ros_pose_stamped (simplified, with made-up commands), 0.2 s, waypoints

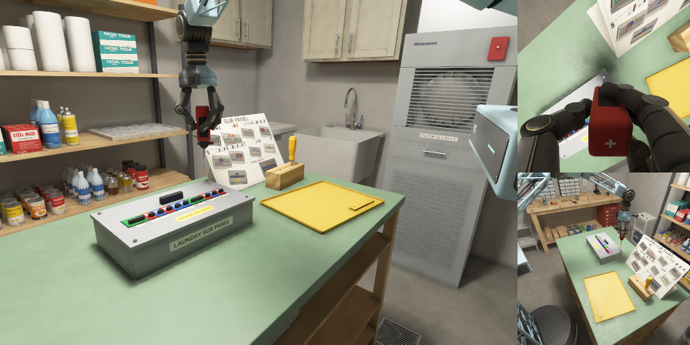R 873 -87 283, -2 -3 -100, -76 -65 3, 35, tips 0 -26 174, 30 5 177, 0 32 177, -30 0 176. Camera 252 626 424, 47 -82 -31, -86 -50 1
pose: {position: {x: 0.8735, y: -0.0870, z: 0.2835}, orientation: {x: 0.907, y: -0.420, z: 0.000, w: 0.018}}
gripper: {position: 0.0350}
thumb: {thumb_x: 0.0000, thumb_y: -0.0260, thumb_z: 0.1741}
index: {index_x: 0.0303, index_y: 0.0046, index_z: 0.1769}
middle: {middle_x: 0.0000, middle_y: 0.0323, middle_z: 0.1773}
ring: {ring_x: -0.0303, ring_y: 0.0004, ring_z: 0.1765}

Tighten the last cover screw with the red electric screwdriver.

pose: {position: {x: 0.8740, y: -0.0902, z: 0.2749}, orientation: {x: 0.907, y: -0.420, z: 0.000, w: 0.019}}
gripper: {position: 0.0201}
thumb: {thumb_x: 0.0000, thumb_y: 0.0000, thumb_z: 0.1636}
index: {index_x: 0.0303, index_y: -0.0002, index_z: 0.1745}
middle: {middle_x: 0.0000, middle_y: -0.0021, middle_z: 0.1635}
ring: {ring_x: -0.0303, ring_y: 0.0010, ring_z: 0.1767}
